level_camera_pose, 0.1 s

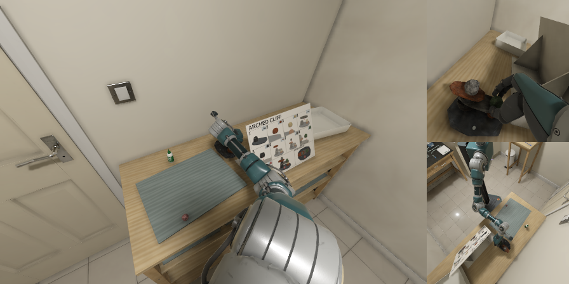R 101 589 673, -8 94 33, 93 -5 37, 24, tips 15 25 124, 24 63 125, 6 67 125, -11 43 56, -22 41 51. Base. Head -57 41. Camera 671, 0 66 75, 100 0 0
R525647418492594533593495537024t500500500i500500500m500500500r500500500l500500500 B500500500 E500500

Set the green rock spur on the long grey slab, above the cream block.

R525648418492594533593495537009t501516496i499493498m500491497l501500500 E501500
